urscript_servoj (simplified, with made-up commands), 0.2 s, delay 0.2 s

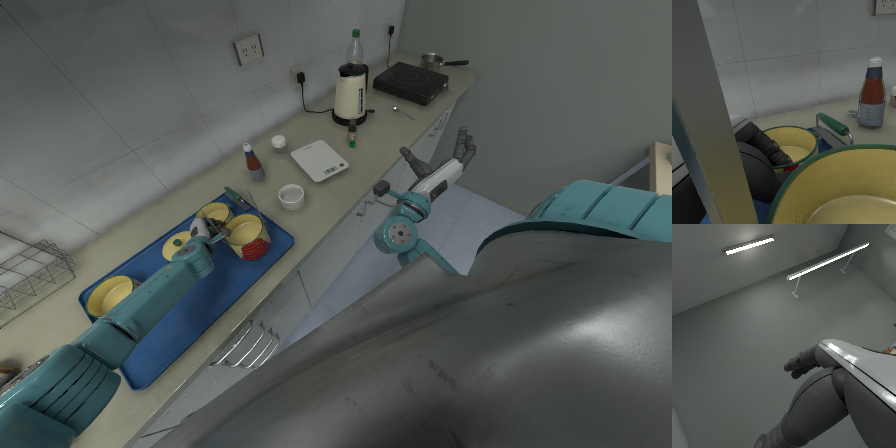R joints -22 14 -4 135 88 79 -34, 310 -436 1202, 81 -58 6, -55 -74 39, 96, tips 15 -12 123, 21 106 124, 4 106 125. L joints 50 9 -81 47 -18 -26 131, 625 40 891, 36 -50 -79, -91 -35 -20, 0, tips 15 -42 124, 21 -53 126, 4 -53 125. Torso joints 453. Base. Head -34 56. Camera 88 -40 1498, 47 -31 -83, -56 -83 0
right: servoj([-0.3826, 0.2410, -0.0767, 2.3531, 1.5286, 1.3856, -0.5862])
right: rq_move(0)
right: set_thumb([0.015, -0.012, 0.123])
right: set_index([0.021, 0.106, 0.124])
right: set_middle([0.004, 0.106, 0.125])
left: servoj([0.8718, 0.1520, -1.4098, 0.8119, -0.3066, -0.4606, 2.2936])
left: rq_move(255)
left: set_thumb([0.015, -0.042, 0.124])
left: set_index([0.021, -0.053, 0.126])
left: set_middle([0.004, -0.053, 0.125])
set_torso([0.453])
set_base([0.000, 0.000, 0.0000])
set_head([-0.5938, 0.9742])

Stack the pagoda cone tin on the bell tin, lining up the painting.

left: servoj([0.8894, 0.1976, -1.4205, 0.9103, -0.2384, -0.5118, 2.2422])
left: set_thumb([0.023, -0.088, 0.092])
left: set_index([0.018, -0.017, 0.104])
left: set_middle([0.005, -0.036, 0.115])
set_base([0.000, 0.000, 0.0005])
